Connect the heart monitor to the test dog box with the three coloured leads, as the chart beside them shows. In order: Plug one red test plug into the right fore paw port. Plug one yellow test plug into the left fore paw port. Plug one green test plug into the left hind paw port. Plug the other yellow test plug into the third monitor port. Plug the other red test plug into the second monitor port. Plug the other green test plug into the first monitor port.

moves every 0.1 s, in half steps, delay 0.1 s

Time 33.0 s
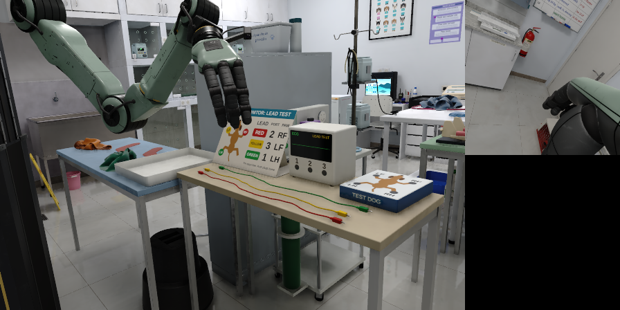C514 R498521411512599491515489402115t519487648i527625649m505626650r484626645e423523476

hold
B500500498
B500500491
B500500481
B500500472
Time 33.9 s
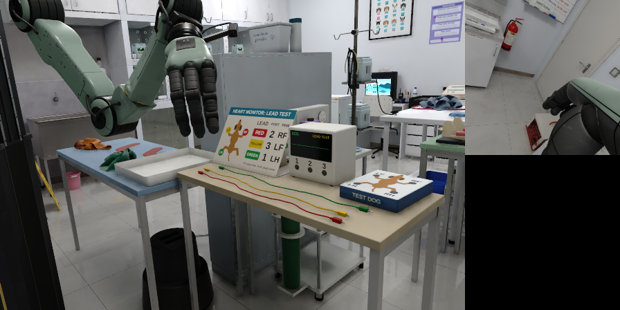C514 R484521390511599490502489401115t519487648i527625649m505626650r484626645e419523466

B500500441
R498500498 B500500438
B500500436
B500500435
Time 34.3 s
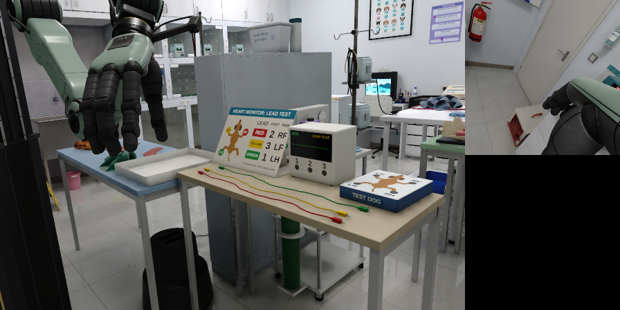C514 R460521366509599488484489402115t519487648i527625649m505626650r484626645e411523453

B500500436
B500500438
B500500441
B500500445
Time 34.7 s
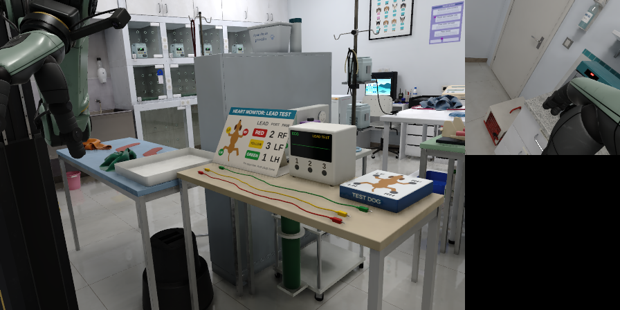C514 R427521343506599486463489408115t519487648i527625649m505626650r484626645e396523437

B500500451
B500500458
R502498502 B500500466
B500500473
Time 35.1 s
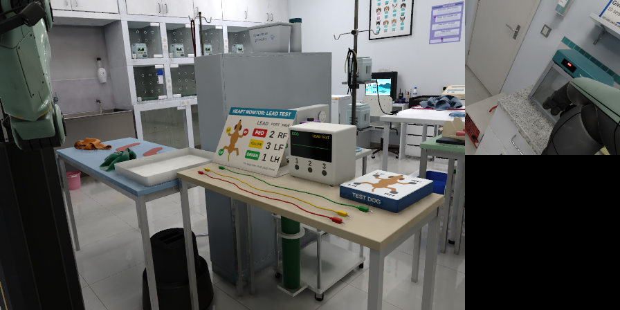C514 R407521334505599486452490413115t519487648i527625649m505626650r484626645e389523432

B500500482
R502500502 B500500491
R504500501 B503500500
B511500509
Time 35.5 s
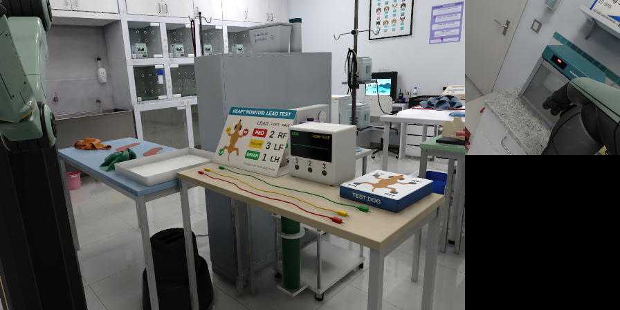C514 R399521331504599485448490415115t519487648i527625649m505626650r484626645e384523429

B521500518
B531501526
R510504499 B539501534
R510502499 B547502539
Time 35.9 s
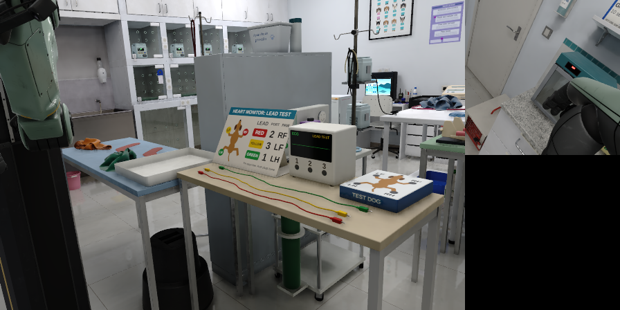C514 R420521330505599485454490412115t519487648i527625649m505626650r484626645e396523427

R504500501 B553502544
B556502546
B558503548
B558503548
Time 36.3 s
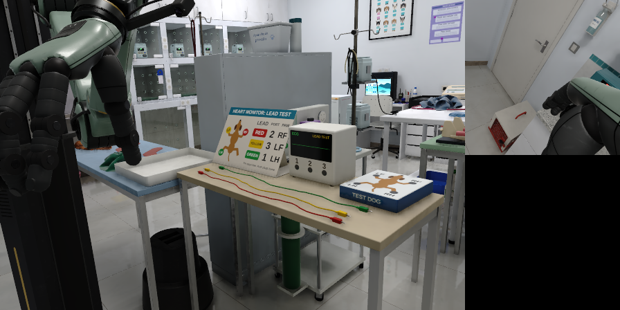C514 R464521333507599486466489407115t519487648i527625649m505626650r484626645e426523426

R502500502 B556502545
B551502541
B545502538
B538502531
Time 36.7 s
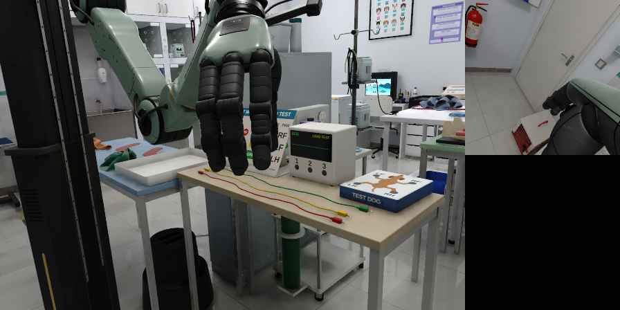C514 R510521342508599487479489403115t519487648i527625649m505626650r484626645e459523429

R494496501 B529501523
B519501514
R492498497 B509501506
hold
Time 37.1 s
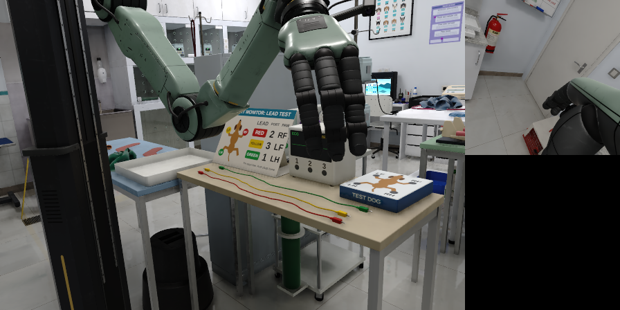C514 R530521349509599488485489402115t519487648i527625649m505626650r484626645e476523433

hold
hold
R502500502
hold
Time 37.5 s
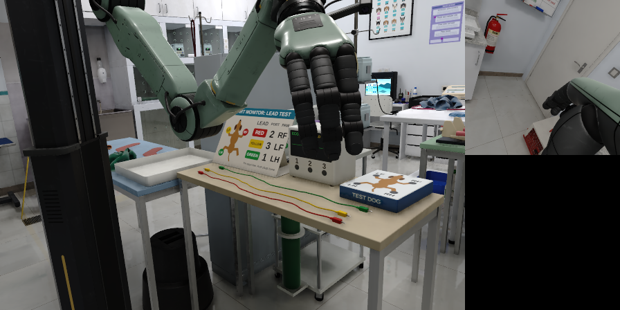C514 R528521348509599488485489402115t519487648i527625649m505626650r484626645e476523432

hold
hold
B500500500
Ri499500500m500496500
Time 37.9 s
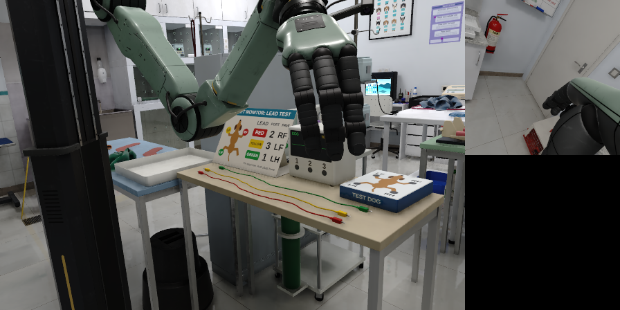C514 R529521348509599488485489402115t519487648i527625649m505626650r484626645e476523432

Ri497500500m500472496r500482501
Ri494500500m501440475r500449490
Ri494500499m502438453r502426457
Rm502460449r503443438
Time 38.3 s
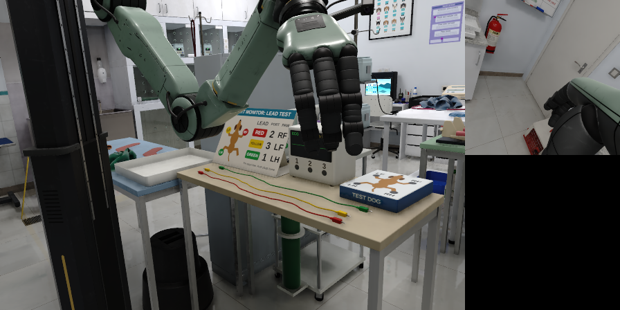C514 R529521348509599488485489402096t519487648i523625649m506580636r484590642e476523432

Rm502484468r503475447
Ri499504499m501496489
Rm501498493r500501492
Rt500501500i499503499
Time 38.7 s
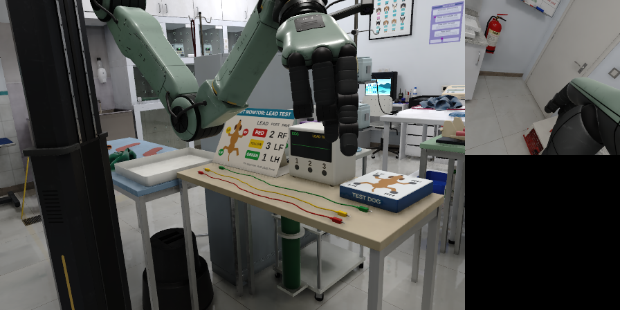C514 R529521348509599488485489402082t520487647i520624649m508553594r487548581e476523432

R501502508498496500500r500500499
R504504518496492503500t500503501i500497501
R510510533493486505500
R516514546489478506500t500504501i500499500
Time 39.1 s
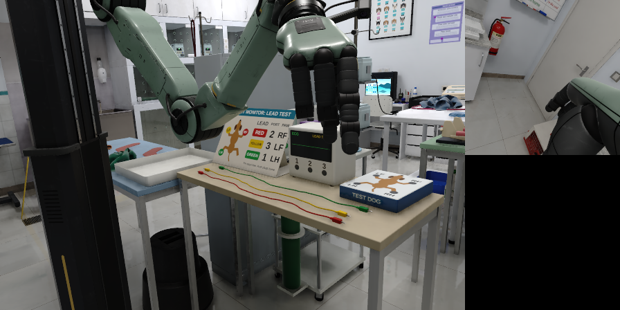C514 R529522351509599486490487401080t520489648i519623649m508553589r487549580e476524434

R520516556487474506500i500498501
R520518560485472508500t500505501i500495501
R520520560485472508500t499500500i500497501
R520518560487472508500t500503500i500496500
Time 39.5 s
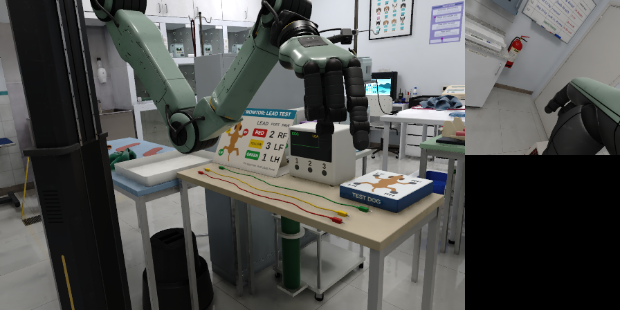C514 R534525363507597477511476403073t520493649i520619650m508553589r487549580e472532444

R520518560487470508500t500503500i500496500
R518520560485470506500
R518520560485472506500t500503500i500496500
R520518562487472508500t500503500i500496500
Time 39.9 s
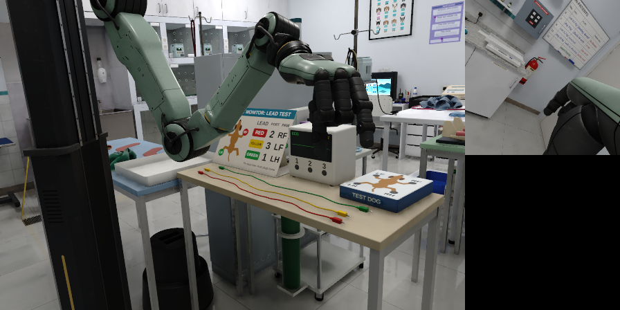C514 R538529375507594467533467412068t520497649i520614650m508553589r487549580e466539455

R520518562487472508500i500496500
R520520560487470508500t500503500i500496500
R518520558487470506500i500496500
R518520558485472506500t500503500
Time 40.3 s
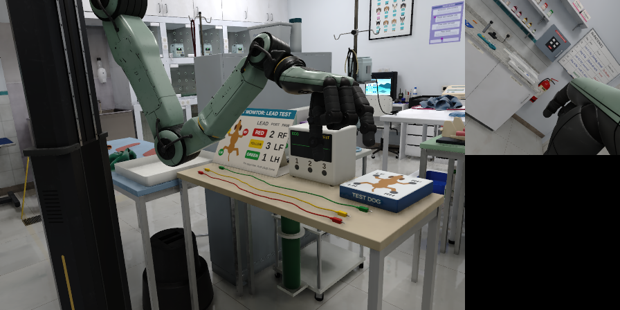C514 R543533389510591459554461425061t520500649i520609650m508553589r487549580e459544464

R518518560485472508500t500506500i500497500
R518518560487470508500t500508500i500496500
R518520558487470506500t500508499
R518520558487472506500t500502499i500496499
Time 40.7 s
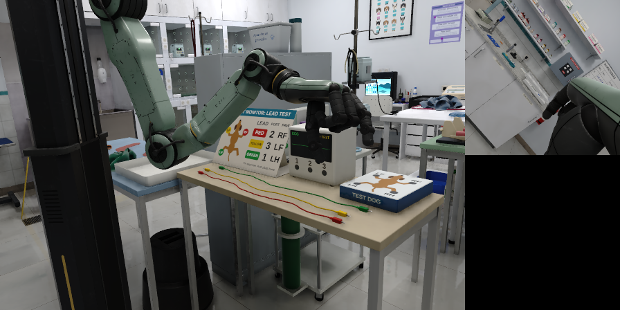C514 R547537402514586451571457444052t520507649i520604650m508553589r487549580e451548471

R518520558487472508500t500502499i500496497
R518518560487470508500t500503496i500496494
R520518560487470508500t500506493i500495491
R518520558485472508500t500505493i500496492
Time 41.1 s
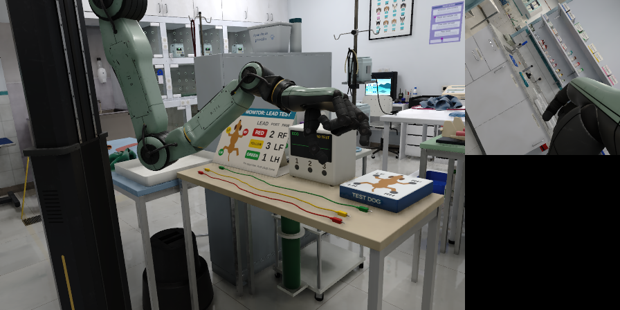C514 R551541415520581446583456466044t520512647i520598646m508553589r487549580e443550476

R518520558485472506500t500503495i501496492
R518520558487470506500t500504492i501496493
R518520558487470508500t501505490i501496492
R518520558487470508500t501505491i501496494
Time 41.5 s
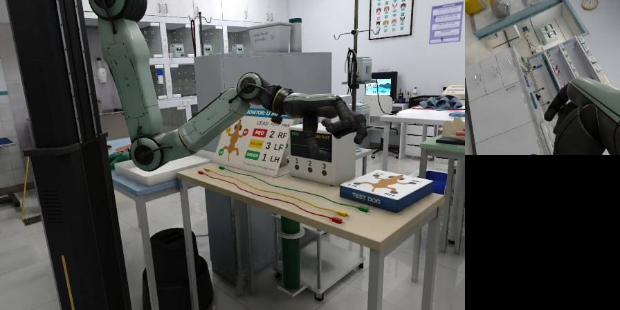C514 R556545428528576442591459491035t520518637i521592635m508553589r487549580e437551480

R518518558487470508500t501504494i501496497
R518518558487470508500t501504497i501496499
R518520556487472508500i501496500
R518520556487472508500t500503499i500496500
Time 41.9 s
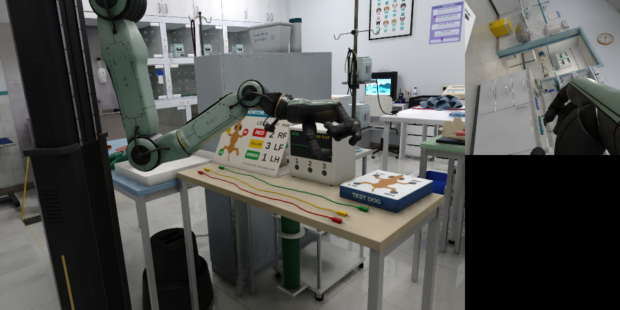C514 R560549441537571441592465515027t522524629i522587631m508553589r487549580e434551481

R518520558487470508500i500496500
R518518558487470506500t500503500i500496500
R518518556487470506500t501505500i501496500
R518518556487470508500i501496500
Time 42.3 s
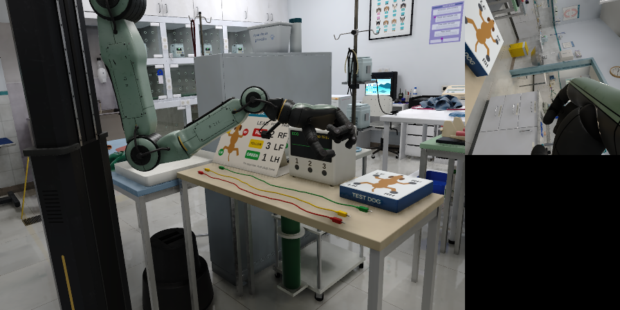C514 R565553453546567442588473539021t522527629i523582631m508553589r487549580e433551482

R517518554487472508500t500504500i500496500
R517516552487474508500t500503500i500496500
R514512541491478505500t500503500
R509508525494486503500t500503500
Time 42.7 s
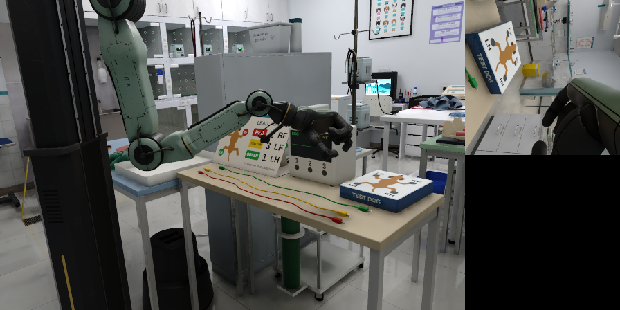C514 R569557465554564445579484558014t522532629i523577631m508553589r487549580e435551482

R504504512498494502500t500503500
Rt500501499i500497499r500500499
Rt500504498i501494498m500500497r500500497
Rt500501500i500501500m499500500r499500500
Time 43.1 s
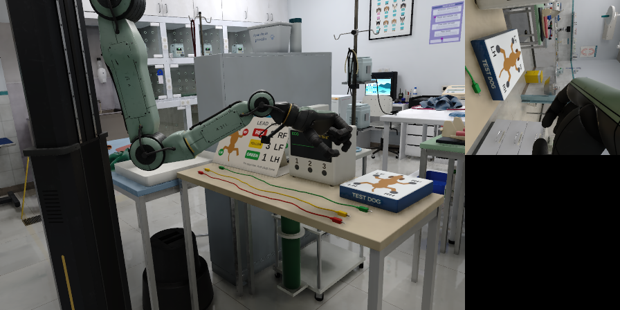C514 R570557468555563446577486562010t522535628i524575630m508553589r487549579e436551482

Ri500502501r500500501
R500506500m500500502
R500516500e500516500
R500528500e500532500
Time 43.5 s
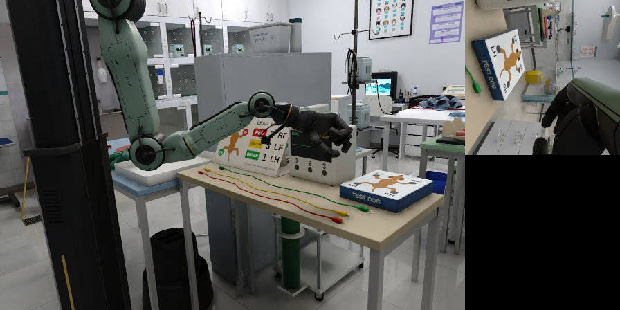C514 R570558468555564446577486562009t522536629i524576631m508552589r487549580e435551482

R500540500e500540500
R500548500e496540501
R500550500e496540501
R500542500e498540500
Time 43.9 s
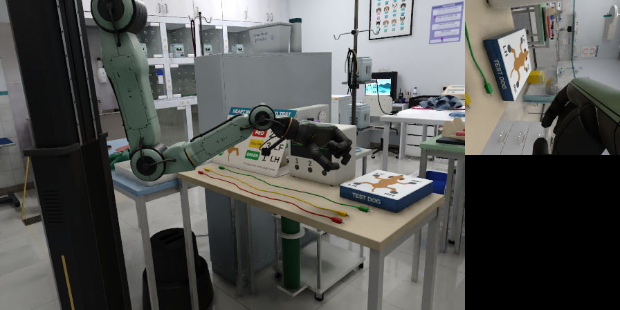C514 R569568468555564446577486562009t522536629i524576631m508552589r487549580e435559482

R500538500e500540500
R500538500e500540500
R500540500e500540500
R500540500e500540500
